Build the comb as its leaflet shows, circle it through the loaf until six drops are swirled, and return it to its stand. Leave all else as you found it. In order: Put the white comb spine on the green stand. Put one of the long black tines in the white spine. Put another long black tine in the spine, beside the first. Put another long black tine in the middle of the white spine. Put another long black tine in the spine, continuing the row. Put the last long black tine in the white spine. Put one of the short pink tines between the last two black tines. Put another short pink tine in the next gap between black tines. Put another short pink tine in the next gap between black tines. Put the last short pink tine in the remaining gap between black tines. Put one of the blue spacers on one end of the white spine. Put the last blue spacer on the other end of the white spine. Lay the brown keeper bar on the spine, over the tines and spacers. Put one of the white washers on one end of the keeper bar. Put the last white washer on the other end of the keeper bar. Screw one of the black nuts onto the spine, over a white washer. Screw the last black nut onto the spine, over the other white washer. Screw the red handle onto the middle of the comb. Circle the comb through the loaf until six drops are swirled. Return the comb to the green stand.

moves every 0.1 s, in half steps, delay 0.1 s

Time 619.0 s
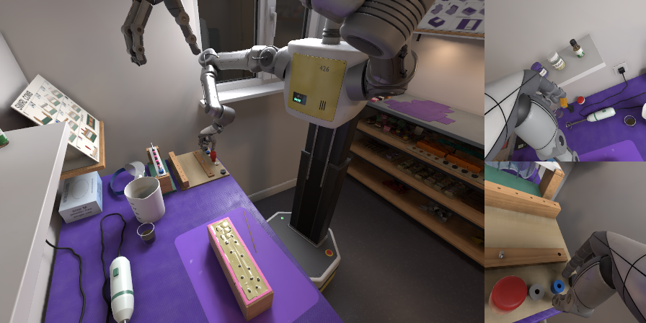C535 R451665508500600500403500525017t515527634i516574635m507547580r489543572e458567573 L460520373500600500575500566104t509510633i525388635m506387635r489387631e556505357

R504502500
hold
Rt500502500i500498500
Rt501506500i500495500
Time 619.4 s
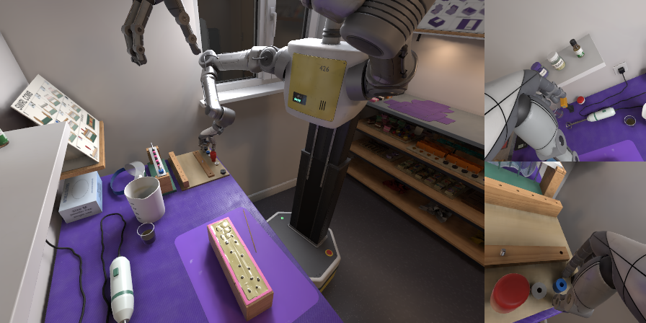C535 R451665509500600500403500525016t515528634i516574635m507547580r489543572e458567573 L460520373500600500575500566104t509510633i525388635m506387635r489387631e556505357

Ri501491500
Rt501505500i500494500
Rt501504500i501494500
Rt500501500i500498500
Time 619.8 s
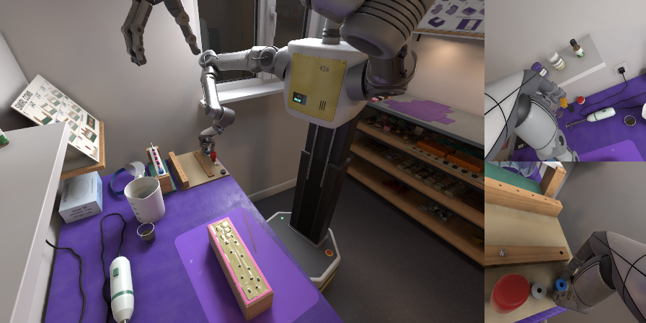C535 R451665508500600500403500525007t516534635i517567636m507547580r489543572e458567573 L460520373500600500575500566104t509510633i525388635m506387635r489387631e556505357

Rt500504498i500494498m500500499r500500498
Rt501506498i501493498m500500496r500500497
R503496499t501508498i501492498r500500497
R503484499t501508498m500500497r500500497
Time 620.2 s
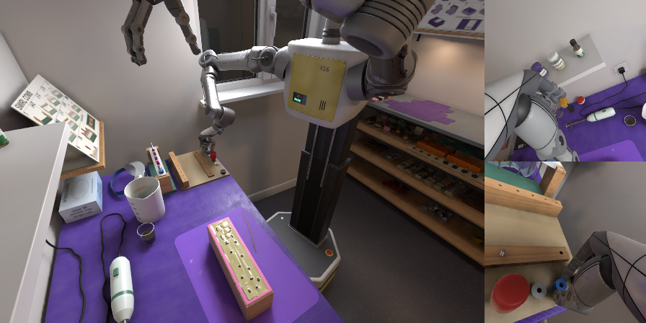C535 R451665508500600500403500525006t516534634i517565636m507547577r490543569e458567573 L460520373500600500575500566104t509510633i525388635m506387635r489387631e556505357

R500468500t501508498m500500497r500500497
R495448497t500508498m500500497r500500497
R487432490t500508499m500500497r500500497
R472422484t500508498m500500497r500501497
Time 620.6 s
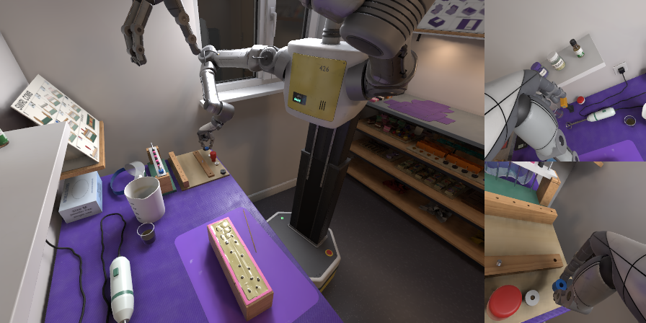C535 R449655508500600500403500525006t516534634i517565636m507547573r490543565e458559573 L460520373500600500575500566104t509510633i525388635m506387635r489387631e556505357

R455418482t500508498m500500497
R435432477500492500500
R421448474500482500500t500508498i501492498m500501498r500501499
R413460471500480500500
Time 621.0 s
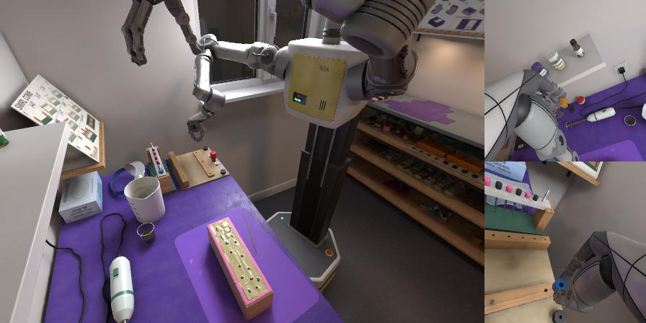C535 R436641503500600500402500519006t516534634i517565636m507548570r489544563e458547574 L460520373500600500575500566104t509510633i525388635m506387635r489387631e556505357

R408468471500480500500
R407474470500480500500
R407474470499482502500
R407474470497482501500t500507498r499501499
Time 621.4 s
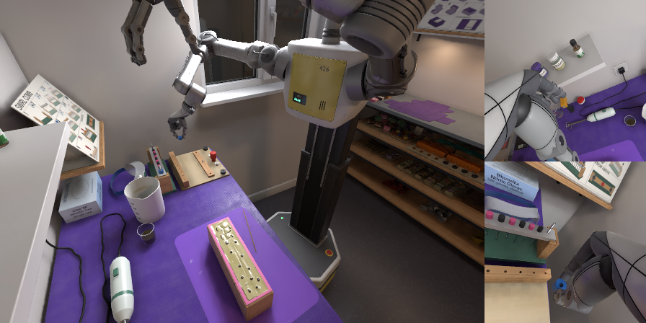C535 R415635496501600501400501504006t516534634i517565636m507549570r489545562e457545572 L460520373500600500575500566104t509510633i525388635m506387635r489387631e556505357

R407474470497480501500t500507498
R407474470499480502500t500507498
R412476473498482503500t500508498
R428480478498486503500t500508498
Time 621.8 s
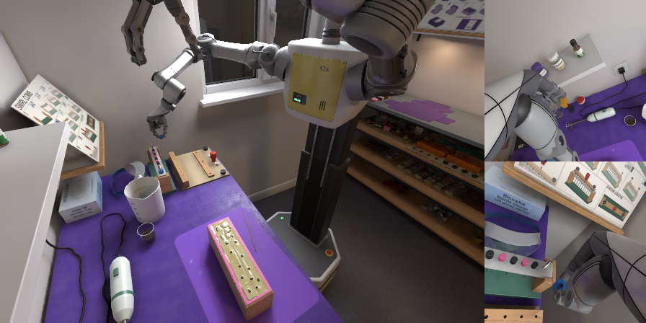C535 R394629490501600500401501490006t516534634i517565636m507549570r489546561e454548567 L460520373500600500575500566104t509510633i525388635m506387635r489387631e556505357

R450486483499490502500t500508498
R474492490499494502500t500508498
Rt500508498
Rt500508498
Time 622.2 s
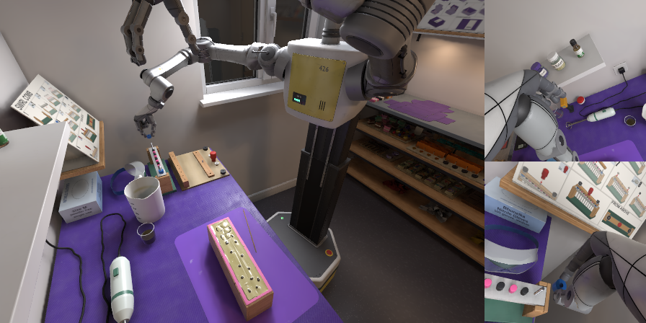C535 R386628487501600500401501485006t516534634i517565636m507549570r489546561e452549565 L460520373500600500575500566104t509510633i525388635m506387635r489387631e556505357

Rt500508498
Rt500508498
Rt500508498
R502500501t500508498
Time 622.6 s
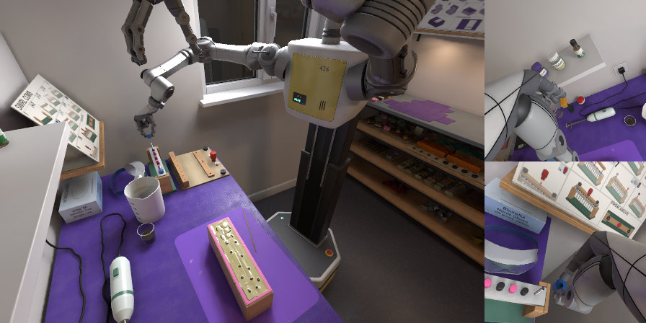C535 R387628487500600500401500485006t516534634i517565636m507549570r489546561e452549565 L460520373500600500575500566104t509510633i525388635m506387635r489387631e556505357

Rt500508498
R504498500t500508498
Rt500508498
Rt500508498
Rt500508498
R507502492t500508498
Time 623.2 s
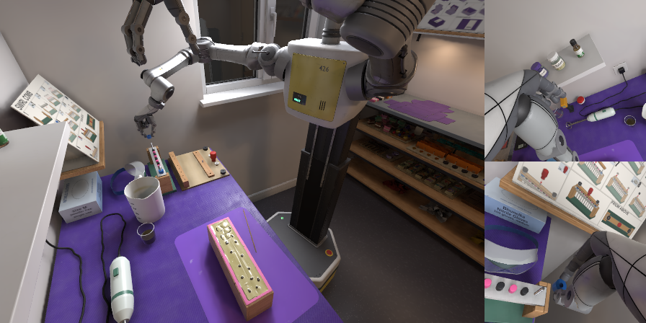C535 R387628488500600500401500485006t516534634i517565636m507549570r489546561e452550565 L460520373500600500575500566104t509510633i525388635m506387635r489387631e556505357

R515510478t500508498
R516516475t500508498
R512514484t500508498
R506512494t500508498
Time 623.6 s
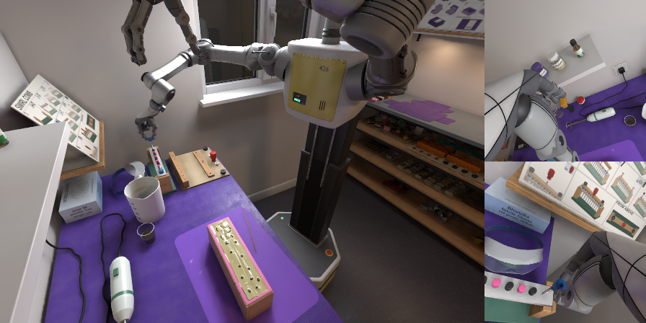C535 R388631484500600500401500485006t516534634i517565636m507549570r489546561e451552563 L460520373500600500575500566104t509510633i525388635m506387635r489387631e556505357

R505512498t499508498
R504510500t499508498
Rt499507498
Rt499507498
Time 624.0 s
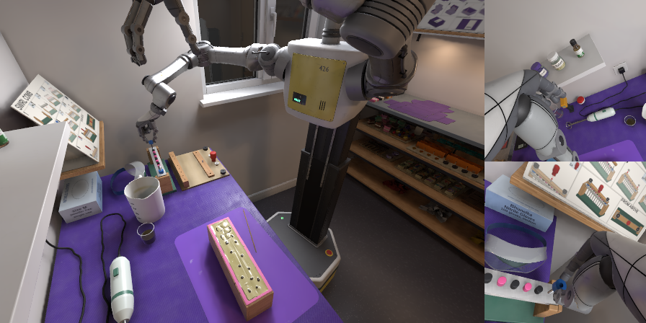C535 R389634483500600500401500485006t516534634i517565636m507549570r489546561e450554562 L460520373500600500575500566104t509510633i525388635m506387635r489387631e556505357

Rt499508498
Rt499508498
Rt499508498
Rt499508498
R502494501t499508498
Rt499508498
Rt499508498
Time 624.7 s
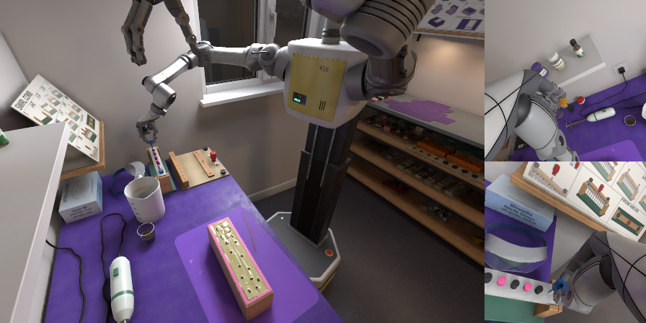C535 R388633483500600500401500485007t516534634i517565636m507549570r489546561e450554562 L460520373500600500575500566104t509510633i525388635m506387635r489387631e556505357

R504498500t499508498
Rt499508498
R504500500t499508498
R503514499t499508498
R503528499t499508498
R504532500t499508498
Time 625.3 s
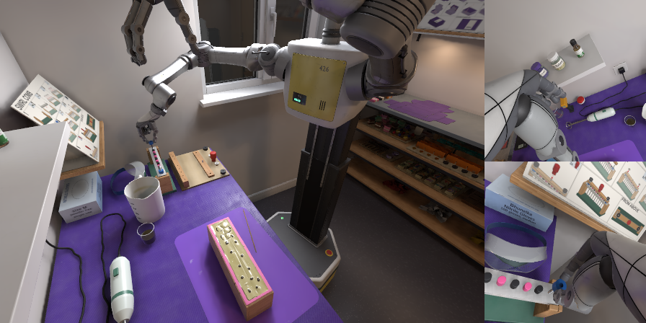C535 R389636483500600500401500485007t516534634i517565636m507549570r489546561e450555562 L460520373500600500575500566104t509510633i525388635m506387635r489387631e556505357

R504530500t499506499i501494498
R503518499t500502499i501498499
Rt500500499i500501500
R504496500t500499500
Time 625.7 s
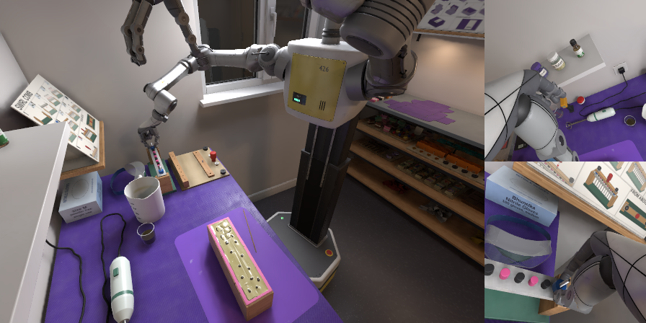C535 R388641483500600500401500485008t516533634i517566636m507549570r489546561e450558561 L460520373500600500575500566104t509510633i525388635m506387635r489387631e556505357

Ri500501500
Rt500499500i500501500
Rt499498500i499503500
Rt499496500i499505500m500500502r500499503
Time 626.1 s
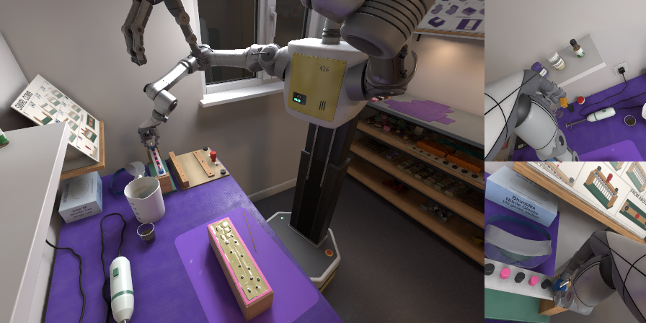C535 R389641484500600500401500485010t515532634i517567636m507549570r489546561e450558561 L460520373500600500575500566104t509510633i525388635m506387635r489387631e556505357

Rt499498500r500499505
Rm500498505r501498507
R504494500t500501500i500500499m500499504r501499505
R504474500r500499504
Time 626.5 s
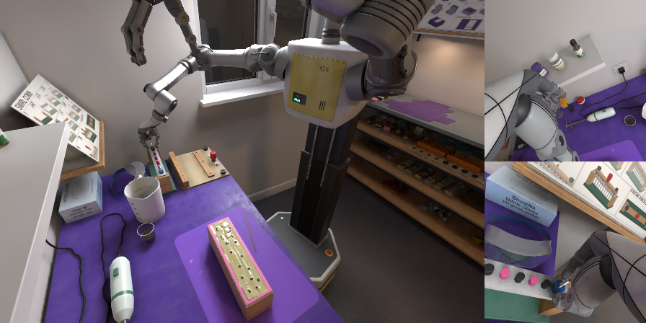C535 R389641484500600500401500485014t515529634i516572636m507547573r489544568e450558561 L460520373500600500575500566104t509510633i525388635m506387635r489387631e556505357

R503452499m500500502
R503444499m500500502r500500502
R504452500m500500502
R503470499m500500502
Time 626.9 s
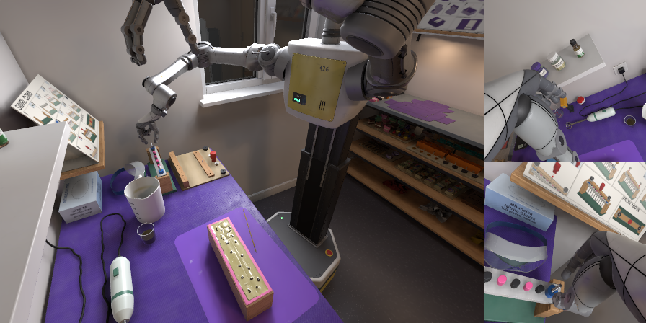C535 R389632483500600500401500485013t515530634i516571635m507547576r489544571e451552563 L460520373500600500575500566104t509510633i525388635m506387635r489387631e556505357

R503488499m500500502
Rm500500502
Rm500500502
Rm499500502
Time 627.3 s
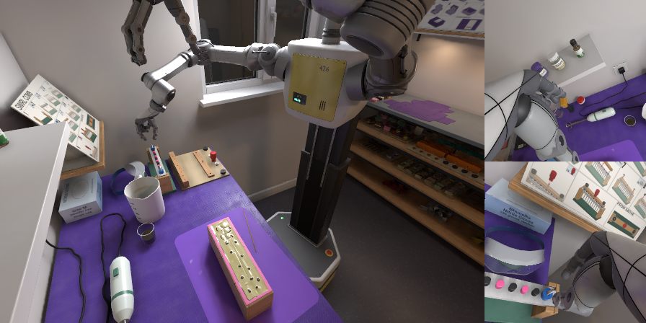C535 R389630483500600500401500485013t515530634i516572635m507547578r489544571e451552563 L460520373500600500575500566104t509510633i525388635m506387635r489387631e556505357

Rt499496501i500506502m499500506
Rt497484502i501516503m499505524
Rt495471501i504527502m498530547
Rt495467498i506528499m497555546
